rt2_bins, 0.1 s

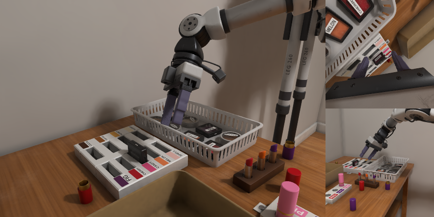R 868 -205 101, 57 11 -81, 43 81 41, 65. Camera 1246 111 316, -69 -63 -36, -66 75 -3

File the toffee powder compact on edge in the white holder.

0 114 133 127 149 148 115 104
